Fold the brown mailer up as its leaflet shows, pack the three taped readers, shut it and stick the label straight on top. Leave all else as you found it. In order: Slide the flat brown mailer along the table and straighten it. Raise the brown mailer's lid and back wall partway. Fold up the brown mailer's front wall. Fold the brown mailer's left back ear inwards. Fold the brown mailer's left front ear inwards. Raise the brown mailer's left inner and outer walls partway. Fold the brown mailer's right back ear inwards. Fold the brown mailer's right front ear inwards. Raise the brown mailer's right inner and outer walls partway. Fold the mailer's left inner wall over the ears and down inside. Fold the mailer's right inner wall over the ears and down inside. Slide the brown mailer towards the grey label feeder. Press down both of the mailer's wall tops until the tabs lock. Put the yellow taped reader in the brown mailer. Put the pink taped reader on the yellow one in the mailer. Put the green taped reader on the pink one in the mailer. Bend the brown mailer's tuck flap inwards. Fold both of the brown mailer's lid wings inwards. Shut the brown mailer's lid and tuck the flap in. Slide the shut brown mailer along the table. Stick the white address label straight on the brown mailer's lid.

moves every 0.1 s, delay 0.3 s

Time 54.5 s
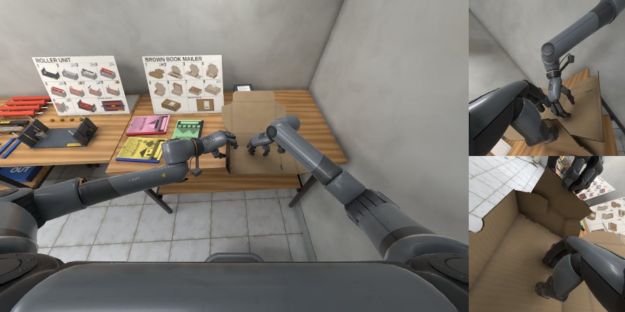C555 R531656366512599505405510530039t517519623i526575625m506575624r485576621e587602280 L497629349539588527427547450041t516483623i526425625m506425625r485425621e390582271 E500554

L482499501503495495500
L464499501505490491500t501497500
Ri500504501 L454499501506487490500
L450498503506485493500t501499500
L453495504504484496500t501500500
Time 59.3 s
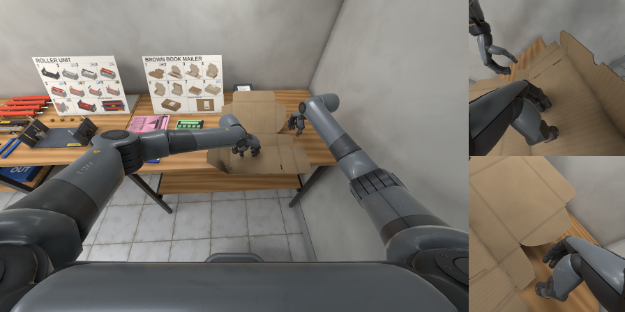C555 R576647394504599486473514595040t517519623i526575625m506575624r485576621e588593289 L516656365489599506404490474039t517481624i526427625m506425625r485425621e434576306 E500554

R500496483504493501500
R500486480505489502500 Li501489501
R497484482505487503500
R494486486505486503500
R489487490506486503500i500498499
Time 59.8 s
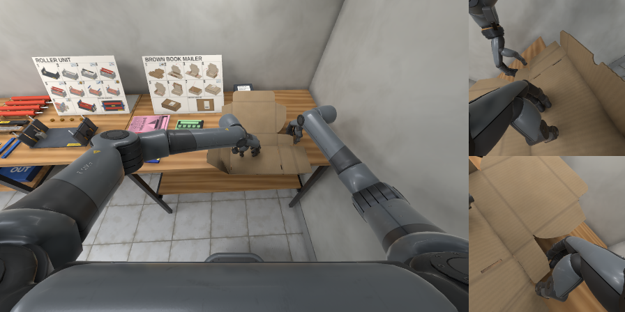C555 R575652387504599490469511594040t517519623i526576625m506575624r485576621e592599281 L517656365489599506404491474039t517481624i526426625m506425625r485425621e434576305 E500554

R485490492506486504500 Li501489500
R483493494505486505500i500499500 Li501488500
R478495497504488504500e502499498
R472499499503492503500
R471502502501495502500
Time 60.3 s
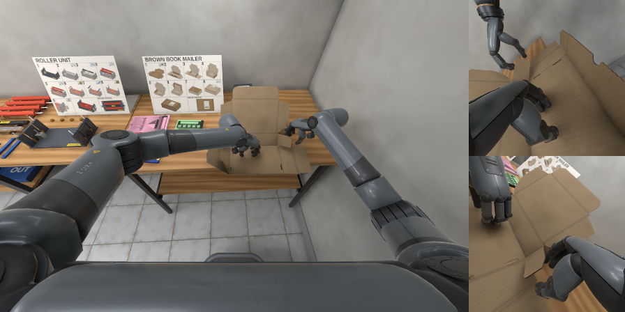C555 R571644379500600502445498584039t517519623i526575624m506575624r485576621e599600272 L516657365488599506404490474039t517481624i526426625m506425625r485425621e434576306 E500554

R476506504500498501500 Li501488502
R491504505
R511499503i500501500
R527496503499502499500
R534496506497506498500i500502500
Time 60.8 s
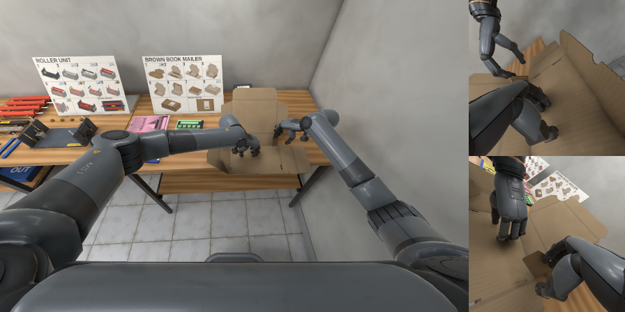C555 R557644379494600507435491575039t517519623i526574625m506575624r485576621e597601273 L516657365488599506404490474040t517481624i526425624m506425625r485425621e434576306 E500554

R530489508497508498500i500501500
R519476509497507498500
R509474496500506500500
R502485472506505503500
R499495452510504506500
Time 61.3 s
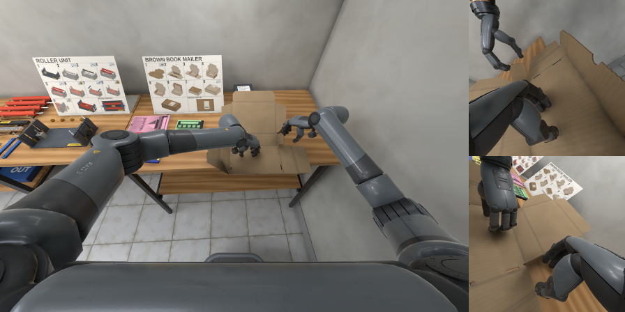C555 R568641381497600504440495580040t517519623i526575625m506575624r485576621e599598273 L516657365488599506404490474040t517481624i526426625m506425625r485425621e434576306 E500554

R498497447511503507500
R498501448511503507500
R497507448511503507500 Li501487501
R497513449511503507500
R499520452511503507500e483504430
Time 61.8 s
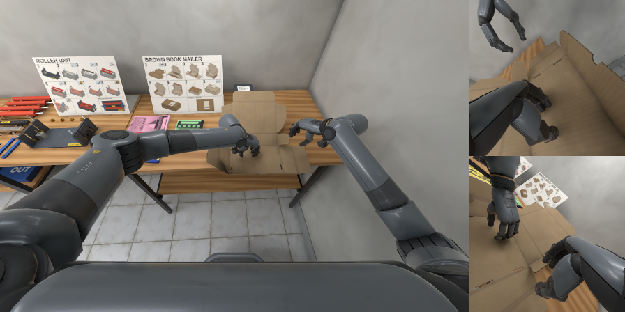C555 R570632365491598516448482584040t517519623i526575625m506575624r485576621e607602252 L516657366488599506404490474040t517481624i526426625m506425625r485425621e434576306 E500554

R500527459510503507500
R500533469508503506500
R500533483505502503500
R500530497
R502517510500500501500
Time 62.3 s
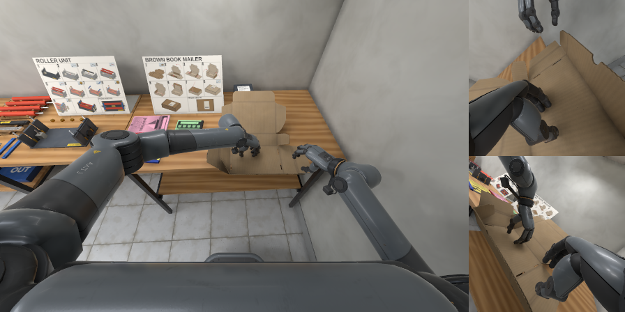C555 R569639339481591537457458580040t517519623i526575625m506575624r485576621e602605215 L516657366488599506404490474040t517481624i526425625m506425625r485425621e434576306 E500554

R505500521
R503489527 Li501487501
R496485530
R485485530
R476487526
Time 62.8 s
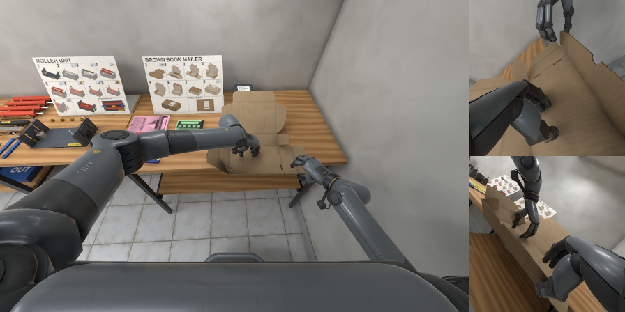C555 R569649339479588542460453578040t517519623i526575625m506575624r485576621e601605213 L516657365488599506404490474040t517481624i526425625m506425625r485425621e434576306 E500554

R470491519
R466495512
R467498505t500502500
R474501499
R489502498
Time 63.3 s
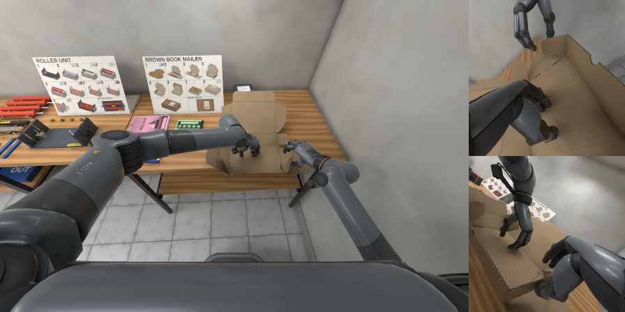C555 R560642352479588542460453579041t517517623i526575625m506575624r485576621e595613226 L516657365488599506404490474040t517481624i526425625m506425625r485425621e434576306 E500554

R510499501e504498498
R526496501 Li501487500
R534494496
R530487494
R518474494
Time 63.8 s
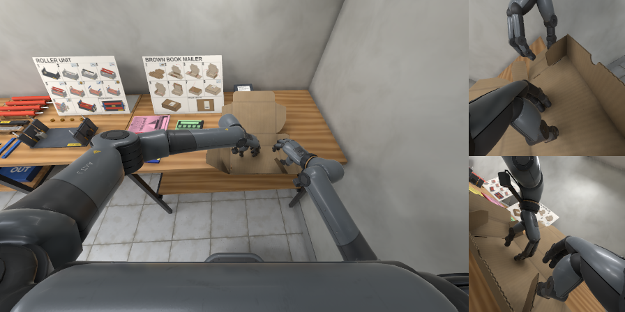C555 R551641352479588542460453579040t516519623i526575625m506575624r485576621e588617227 L516657365489599506404490474040t517481624i526425625m506425625r485425621e434576306 E500554

R518479495502499501500t500499500
R529499496506498504500e523481486
R538516495510498506500e527474484 Li501487501
R538521494511498506500e516483486
R534523493510499506500e490505489
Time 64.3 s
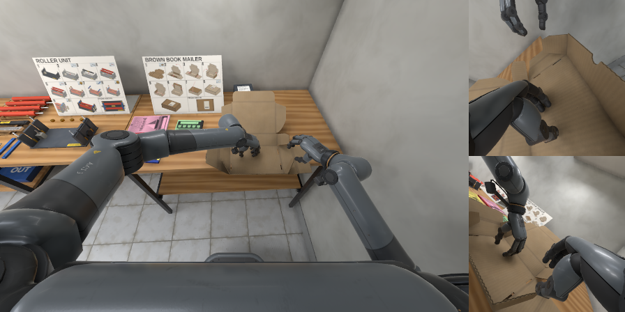C555 R565631349478587543460451578039t517519623i526575625m506575624r485576621e599610223 L516657365488599506404490474040t517481624i526425624m506425625r485425621e434576306 E500554

R526528489511498507500e467523491 Li501487502
R517532485512497507500
R509530486511497506500
R504525489508498504500
R501514495
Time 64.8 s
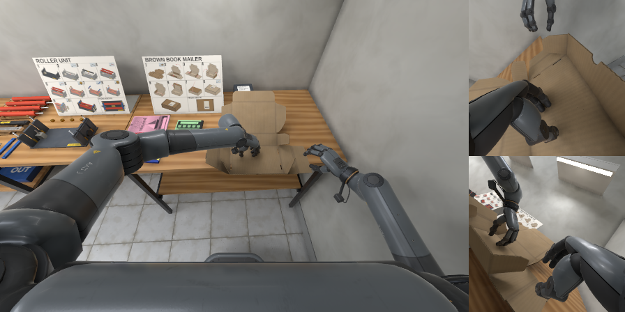C555 R582642344467574558464433565040t516518623i526575625m506575624r485576621e599608216 L516657365488599506404490474040t517481624i526425624m506425625r485425621e434576306 E500554

R500505500
Li501486500
hold
hold
hold
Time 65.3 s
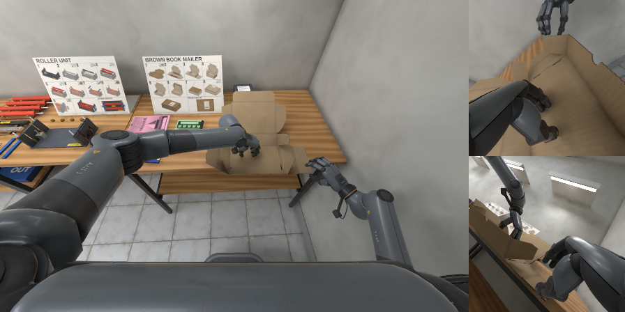C555 R584651339461564566467423555040t516518623i526575625m506575624r485576621e588615216 L516657365489599506404490474040t517481624i526425625m506425625r485425621e434576306 E500554

R501502502
R502502502
hold
hold
R501503501
R501509501
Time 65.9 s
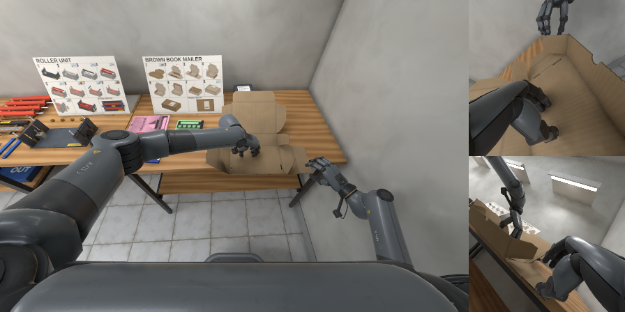C555 R585651339461565566467424555040t516518623i526575625m506575624r485576621e588615216 L516657365488599506404490474040t517481624i526425625m506425625r485425621e434576306 E500554

R501515501
R501518501
R502517502500501500500
R501511510
R500504518
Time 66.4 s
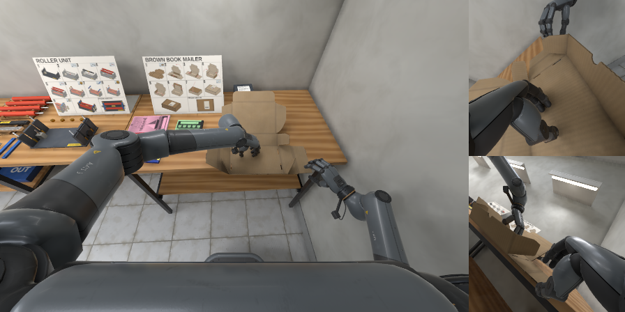C555 R585656339461564566467424555040t516518623i526575625m506575624r485576621e587616217 L516657365488599506404490474040t517481624i526425625m506425625r485425621e434576306 E500554

R501499522499499500500
R501494522499498500500e512498516
R500483516498496499500
R498473510496493497500
R492466508494490496500t500501500
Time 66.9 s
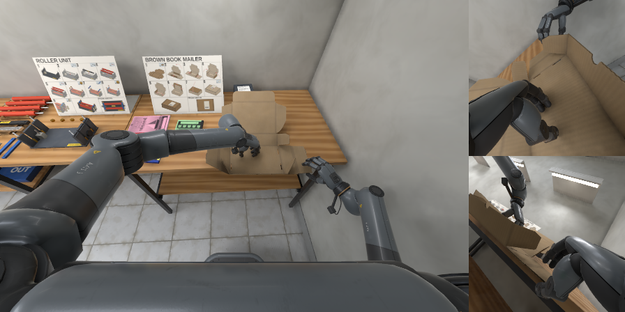C555 R585658346461564566467424555040t517518623i526575625m506575624r485576621e586617224 L516657365488599506404490474040t517481624i526425625m506425625r485425621e434576306 E500554

R486463508493487495500t500502500 L500509499
R480464507492487493500 Li501488501
R474469505491487492500t500503500
R468474503491487492500 Li501488501
R464478503491487491500t500504500e523478520
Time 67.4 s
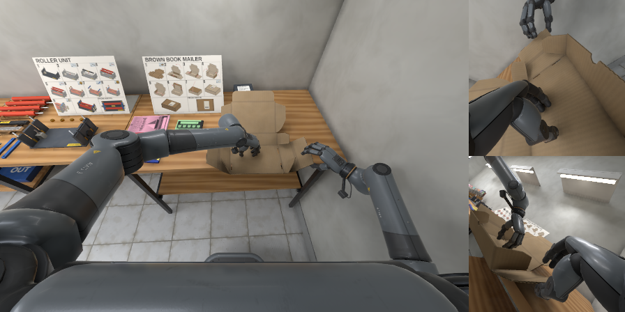C555 R580641350455573552452432555042t517517624i526575625m506575624r485576621e599611228 L516657366488599506404490474040t517481624i526424625m506425625r485425621e434576306 E500554

R461484502492488491500e519480525
R459490502492488491500 Li501489501
R457497501493488490500
R457502502494488490500
R463505501
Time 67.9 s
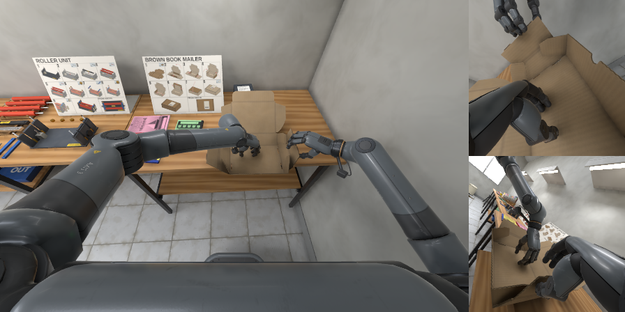C555 R561630350460587529429451550040t516518624i526575625m506575624r485576621e612599238 L516657366488599506404490474040t517481624i526425625m506425625r485425621e434576306 E500554

R475506501t502503499
R499504501501502503500
R522499502503505505500
R541497501504508507500t502503500
R551497501505510509500
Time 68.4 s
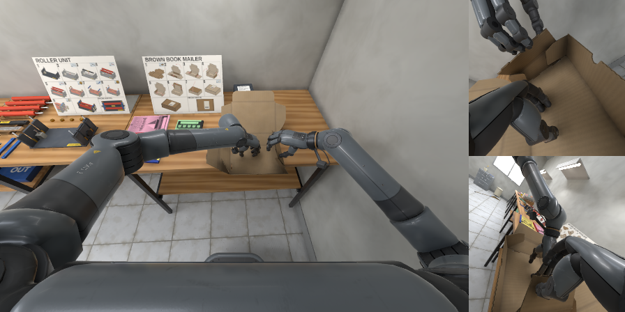C555 R543631350467593518418462543041t515518624i526575625m506575624r485576621e612597251 L516657366489599506404490474040t517481624i526425625m506425625r485425621e434576306 E500554

R554498502506513509500
R553498503505514507500t501499500
R544494504501515502500
R533489506496515497500t499498500 Li501489500
R518487508492512492500
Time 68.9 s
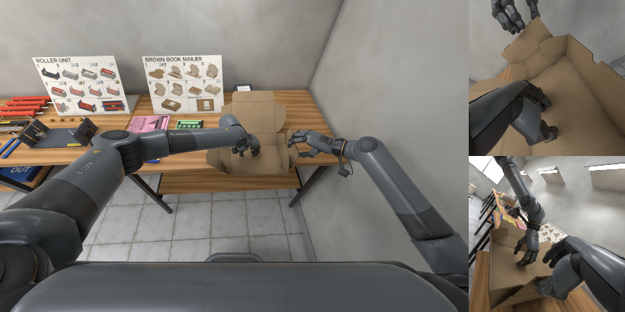C555 R566628350459585533433447553038t518521623i526575625m506575624r485576621e613598238 L516657366488599506404490474040t517481624i526425625m506425625r485425621e434576306 E500554

R505489509489508490500
R494493509487503489500
R487496510487500488500 Li501490501
R484498511487498488500
R484500513487496489500
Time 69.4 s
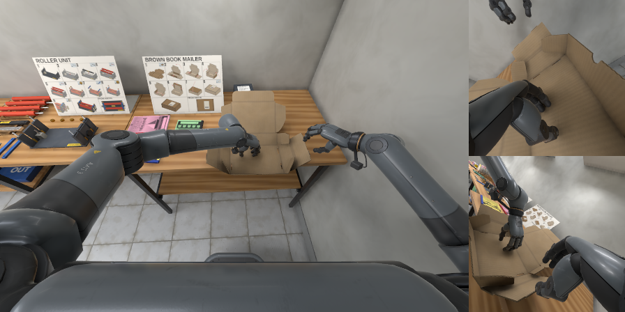C555 R578623353475592530441461571039t517519623i526575625m506575624r485576621e619590235 L516657366488599506404490474040t517481624i526424624m506425625r485425621e434576306 E500554

R486502517489491490500
R488504521492487491500 Li501491502
R490506523495485494500
R492507524497483497500
R494507525499482498500
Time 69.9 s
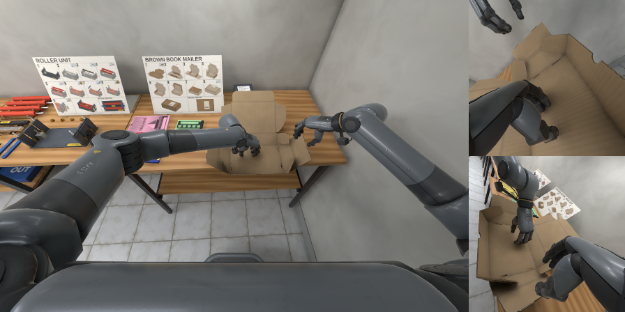C555 R570622359494600507429491570039t517519623i526575625m506575624r485576621e621583254 L516657366488599506404490474040t517481624i526424624m506425625r485425621e434576306 E500554

R495508524500482499500
R496508524501482499500
R496508524501482499500
R496508524500482499500
R495508523500483499500
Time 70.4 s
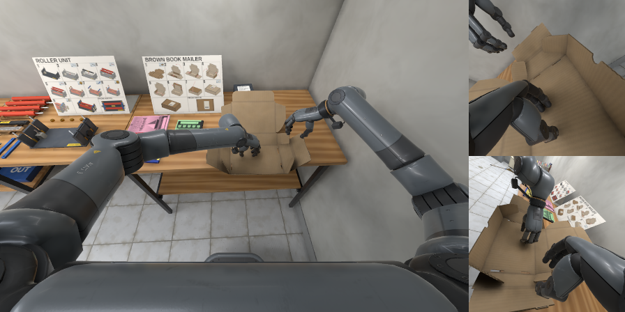C555 R566626371499600502410498543039t517519623i526575625m506575624r485576621e611583275 L516657366489599506404490474040t517481624i526425625m506425625r485425621e434576306 E500554

R496507520501485499500
R498506516501489499500 Li501490500
R500504509500494499500
hold
R501501502500500500500 Li501490501
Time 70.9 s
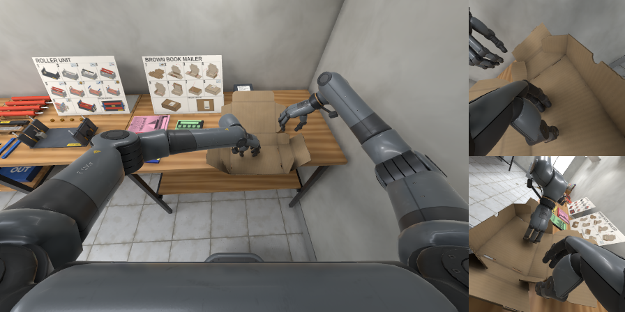C555 R564629382500600503401499513039t517519623i526575625m506575624r485576621e597579293 L516657365489599506404491474040t517481624i526425625m506425625r485425621e434576305 E500554

hold
hold
R500512506
R500522510
R499528509 Li501491501
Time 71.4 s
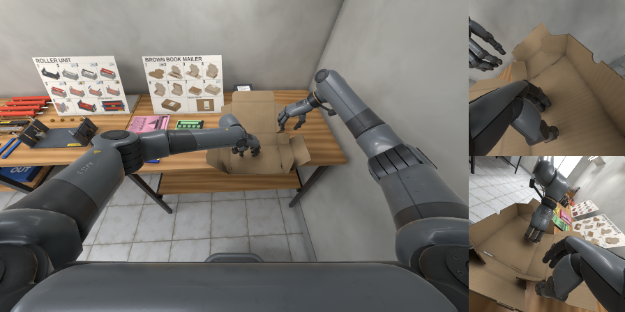C555 R563629384500600503400500509039t517519623i526575625m506575624r485576621e593578296 L516657366488599506404490474040t517481624i526425624m506425625r485424621e434576306 E500554

R499528506
R500524503
R501518502
R501511501
hold
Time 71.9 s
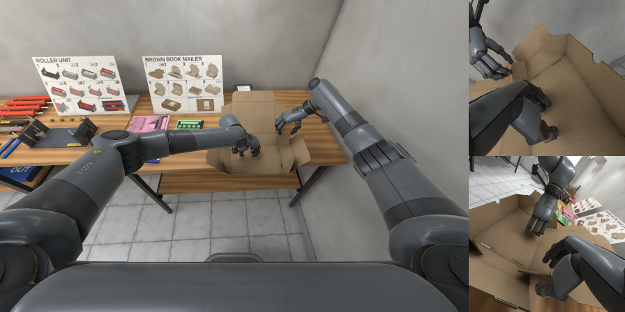C555 R563641386500600502400500509039t517519623i526575625m506575624r485576621e586578300 L516657365489599506404490474040t517481624i526425624m506425625r485425621e434576305 E500554

hold
Li501491502
Rt500502500i500497500m500498500r500496500 Lt500503500i501488501m500498500r500498500
R499501501t500504500i500495500m500496500r501494500
R497501500 Lt500502500i501487501
R497500499t500504500i500495500m500496500r501494500 Li501487501
R497500499t500503500i500495500m500496500r501494500 Li501487501
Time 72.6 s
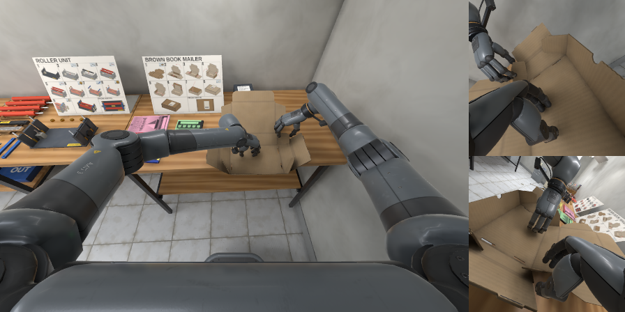C555 R563645386500600503400500509039t517519623i526575625m506575624r485575621e584579301 L516657366489599506404490474040t517482624i526425625m506424625r485424621e434576306 E500554

R497501500t500503500i500495500m500496500r501494500 Li501486500
R497501499t500503500i500495500m500496500r501494500
R497501499t500503500i500495500m500496500r501494500
R497501499t500504500i500495500m500496500r501494499 Li501486500
R497501499i500495500m500496500r501494499 Li501486500
